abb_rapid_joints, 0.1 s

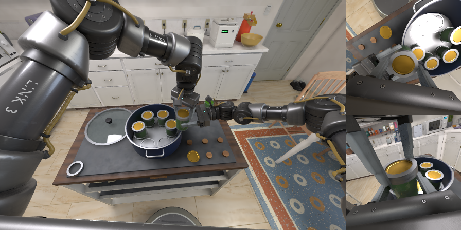R joints 83 33 -119 89 13 38 -107, 538 -29 216, -11 97 -21, 99 12 0, 68. L joints 118 -10 -125 80 -54 33 -29, 537 -28 259, 0 0 -100, 53 85 0, 72. Torso joints 809. Camera 130 3 684, 68 3 -73, 4 -100 0
T_ROB_R: MoveAbsJ [82.6,32.8,-119.1,88.8,12.9,37.9,-107.3], vmax, fine, tool0;
T_ROB_R: g_MoveTo 68.3;
T_ROB_L: MoveAbsJ [117.8,-10.5,-125.0,80.3,-54.1,33.3,-29.3], vmax, fine, tool0;
T_ROB_L: g_MoveTo 71.8;
Set_torso [809.0];

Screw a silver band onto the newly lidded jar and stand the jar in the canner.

T_ROB_R: MoveAbsJ [82.8,28.6,-119.3,79.8,12.4,52.0,-107.4], vmax, fine, tool0;
T_ROB_R: g_MoveTo 58.6;
T_ROB_L: MoveAbsJ [118.4,-10.8,-126.7,80.9,-51.9,33.8,-57.3], vmax, fine, tool0;
T_ROB_L: g_MoveTo 62.4;
